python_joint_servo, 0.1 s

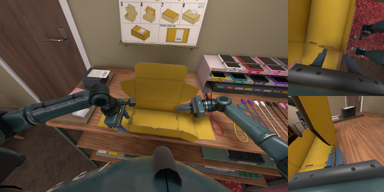R joints 41 34 -50 64 128 -69 85, 516 -110 46, 0 96 -29, 100 0 0, 3. L joints 47 50 -63 122 65 -80 -26, 379 135 54, 11 -28 -95, -99 0 -11, 58. Torso joints 470. Base. Head 8 45. Camera 109 12 519, 70 10 -71, 14 -99 0
right.servo_j([0.721, 0.594, -0.871, 1.113, 2.233, -1.205, 1.480])
right.gripper.move(0.003)
left.servo_j([0.820, 0.872, -1.102, 2.138, 1.132, -1.389, -0.460])
left.gripper.move(0.058)
torso.move(0.470)
base.move(0.000, 0.000, 0.000)
head.move(0.141, 0.786)

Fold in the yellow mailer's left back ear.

right.servo_j([0.717, 0.592, -0.871, 1.111, 2.232, -1.203, 1.474])
right.gripper.move(0.000)
left.servo_j([0.755, 1.001, -1.060, 2.180, 1.197, -1.278, -0.543])
head.move(0.143, 0.786)
